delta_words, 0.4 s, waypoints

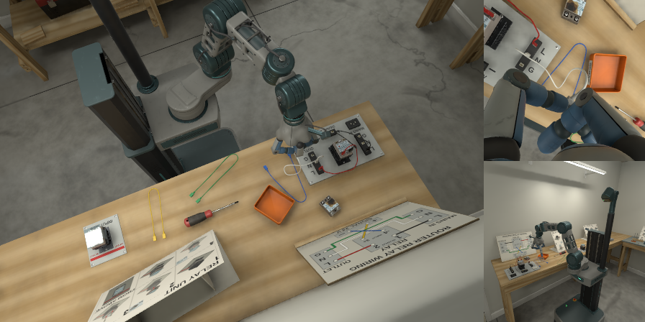R 103 969 419, 9 96 -25, -97 3 -25, 1, tips 0 -7 132, -24 0 99, 0 13 132, -126 0 136. Base. Camera 1996, -7 92 38, 100 7 0

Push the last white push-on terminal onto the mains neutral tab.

R left 1 down 31 away 12 tipaway 1 ccw 2 tipleft 1 close 1t500500499i500500500m500498499r500500500 B500500500
